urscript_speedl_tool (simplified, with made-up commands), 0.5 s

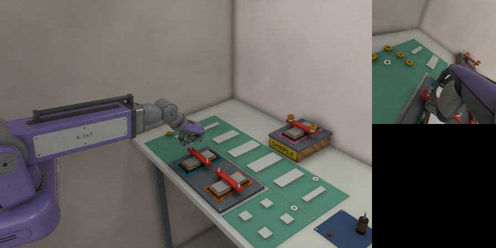R -29 696 1054, -5 100 8, 84 0 55, 0, tips 18 35 104, 19 60 105, 7 33 73, -8 29 66, -17 31 59. Base. Camera 766, -3 50 87, 100 7 0

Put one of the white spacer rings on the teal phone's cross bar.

speedl(in_tool([-0.005, 0.000, 0.038, -0.02, 0.12, 0.00]), a=5)
rq_move(255)
set_thumb([0.000, 0.000, 0.000])
set_index([0.000, 0.000, 0.000])
set_middle([0.000, 0.000, 0.000])
set_ring([0.000, 0.000, 0.000])
set_little([0.000, 0.000, 0.000])
set_base([0.000, 0.000, 0.000])
